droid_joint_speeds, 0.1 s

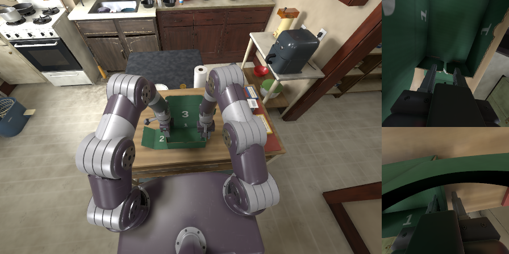R joints -9 53 7 105 -2 23 13, 413 -136 946, -13 -3 -99, -4 -100 4, 32. L joints -16 35 30 89 -1 25 -76, 445 83 989, 1 0 -100, -100 4 -1, 43. Torso joints 852. Base. Head -6 58. Camera 9 -8 1714, 53 -5 -85, -10 -99 0

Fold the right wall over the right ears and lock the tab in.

[-0.03, -0.04, 0.02, 0.06, 0.04, -0.04, 0.08, 0.66, 0.00, 0.00, 0.00, 0.00, 0.00, 0.00, 0.00, 0.53, 0.000, 0.000, 0.000, 0.00, 0.00, 0.00]
